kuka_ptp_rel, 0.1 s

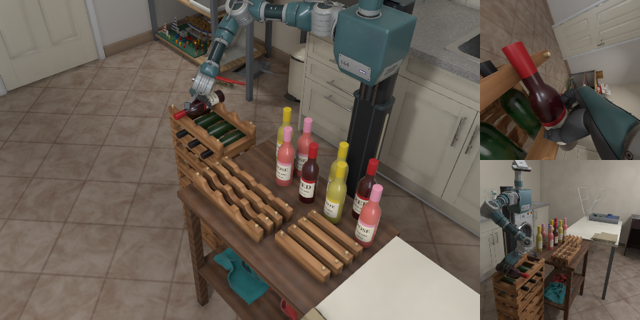R joints 82 70 -121 88 59 -90 105, 352 -534 59, -51 -5 -86, 9 -100 0, 52, tips 22 13 127, 25 80 127, 3 79 126, -16 70 120, -30 93 108. Torso joints 728. Base. Camera 1256 784 1146, -48 -57 -67, -76 65 -1

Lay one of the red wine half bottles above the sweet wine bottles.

GRIP(36.6)
